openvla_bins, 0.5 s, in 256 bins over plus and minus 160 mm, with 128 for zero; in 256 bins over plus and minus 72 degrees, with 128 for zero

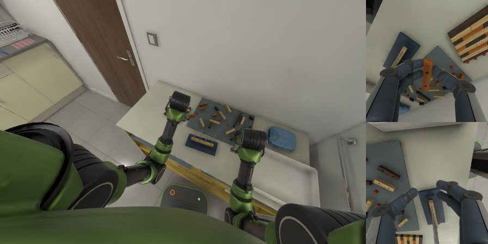R 295 133 683, 0 54 84, -46 75 -49, 34, tips 0 -26 146, 12 25 147, -12 25 147. L 13 -34 742, 18 50 85, -20 -83 53, 12, tips 0 15 145, 12 -14 147, -12 -13 147. Base. Camera 801, 0 -54 -84

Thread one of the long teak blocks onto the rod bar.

128 128 128 128 128 128 70 128 128 128 128 128 128 128 128 128 183 174 76 128 151 165 0 128 128 128 128 128 128 128 128 128 128 128 128
